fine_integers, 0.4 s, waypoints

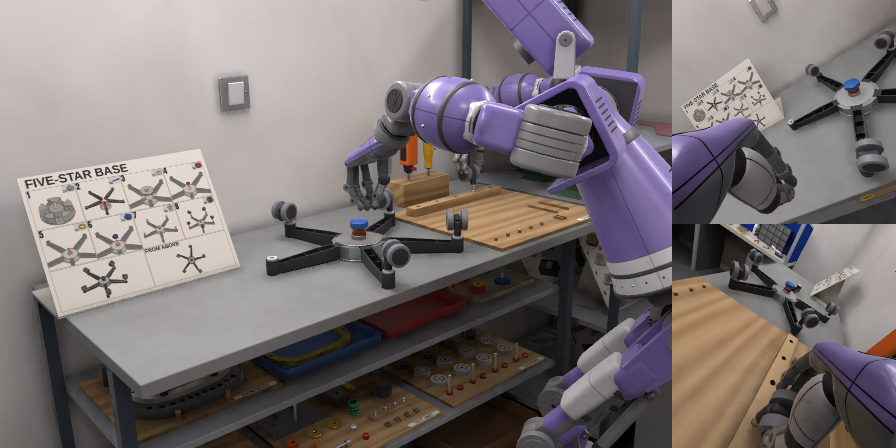R 459 -500 102, -5 3 -100, 40 91 1, 43, tips 16 17 124, 24 76 125, 6 76 125, -10 41 59. L 380 338 222, 0 0 -100, -97 24 0, 0, tips 14 -41 123, 22 -50 125, 4 -50 125, -13 -51 122. Base. Camera -198 1527 582, 46 -84 -29, -88 -47 -4
45921,-50017,10182,-6361,-30150,-289,4336,1558,1729,12437,2396,7555,12545,588,7575,12543,-1022,4082,5894,38005,33789,22221,-19385,24719,29,0,1397,-4117,12318,2170,-5020,12541,417,-4968,12502,-1299,-5107,12168,0,0,0

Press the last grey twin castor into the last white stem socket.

45915,-50004,11930,-6362,-30143,-299,2885,1930,5698,11035,2177,5373,12024,539,5448,11817,-1022,4204,5652,38001,33795,22219,-19385,24719,27,0,1489,-4355,12254,2130,-4760,12470,428,-4856,12443,-1300,-5102,12170,10,25,1
